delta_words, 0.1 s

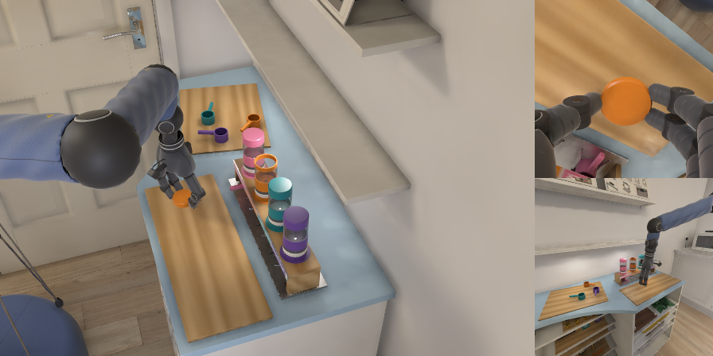R -229 1067 1139, 4 100 7, -75 -2 66, 47, tips 0 -34 176, 15 35 178, -15 35 178. Camera 1152, -1 66 75, 100 1 0

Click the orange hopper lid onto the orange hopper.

R right 29 up 46 near 3 tipaway 0 close 15t500527490i500479494m500477493
